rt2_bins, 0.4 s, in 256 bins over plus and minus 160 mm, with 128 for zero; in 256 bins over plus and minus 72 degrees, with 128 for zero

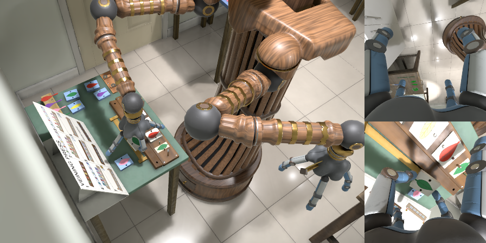R 583 65 78, 1 0 -100, -7 100 0, 65, tips 0 -43 179, 137 0 165, 0 42 179, -137 0 165. L 148 627 345, 0 0 -100, 68 -74 0, 195, tips 0 110 179, 110 0 179, 0 -110 179, -110 0 179. Camera 831 803 1383, -31 -47 -83, -88 48 6

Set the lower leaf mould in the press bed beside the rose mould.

0 97 144 128 128 128 66 190 128 128 128 128 128 128 128 128 128 128 128 128 128 128 128 128 128 128 0 128 128 128 128 128 128 128 128 128 128 128 128
